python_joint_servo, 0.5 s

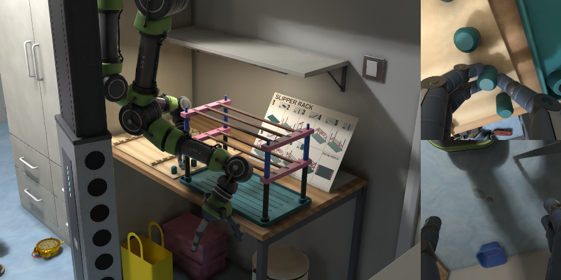R joints 53 -20 97 -31 -102 -52, 152 -407 79, 0 0 -100, 100 0 0, 126, tips 0 -75 146, 12 74 147, -12 74 147. L joints 13 -12 82 34 -91 56, 326 213 30, 0 0 -100, -26 -96 0, 11, tips 0 13 144, 12 -16 146, -12 -14 146. Torso joints 839. Base. Camera -502 -1652 1007, 42 82 -39, 89 -45 0
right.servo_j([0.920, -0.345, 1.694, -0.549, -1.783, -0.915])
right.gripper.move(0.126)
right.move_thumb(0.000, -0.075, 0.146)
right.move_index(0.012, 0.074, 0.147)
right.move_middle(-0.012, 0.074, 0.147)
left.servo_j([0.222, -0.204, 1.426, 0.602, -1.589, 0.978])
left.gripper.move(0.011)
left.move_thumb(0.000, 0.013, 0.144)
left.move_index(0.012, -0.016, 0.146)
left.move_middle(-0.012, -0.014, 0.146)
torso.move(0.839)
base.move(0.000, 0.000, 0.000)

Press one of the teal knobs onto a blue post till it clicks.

left.servo_j([0.218, -0.229, 1.517, 0.599, -1.646, 1.024])
left.gripper.move(0.001)
left.move_thumb(0.000, -0.009, 0.132)
left.move_index(0.012, 0.004, 0.137)
left.move_middle(-0.012, 0.005, 0.138)
